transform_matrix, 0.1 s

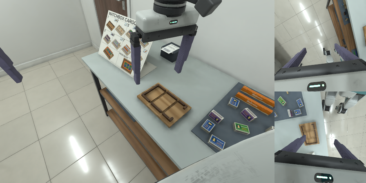R 393 -199 280, 0 0 -100, 1 100 0, 128. L 492 239 307, 0 0 -100, 0 -100 0, 128. Base. Head -22 48. Camera 143 -29 526, 62 -25 -74, -37 -93 0
right matrix: -1.000 0.011 -0.001 0.393 0.011 1.000 0.000 -0.199 0.001 0.000 -1.000 0.280; gripper: 0.128
left matrix: 1.000 0.001 -0.001 0.492 0.001 -1.000 -0.001 0.239 -0.001 0.001 -1.000 0.307; gripper: 0.128
base: 0.000 0.000 0.000
head: -0.384 0.839

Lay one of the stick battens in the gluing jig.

right matrix: -0.988 0.152 -0.001 0.380 0.152 0.988 0.000 -0.220 0.001 0.000 -1.000 0.271
head: -0.386 0.840
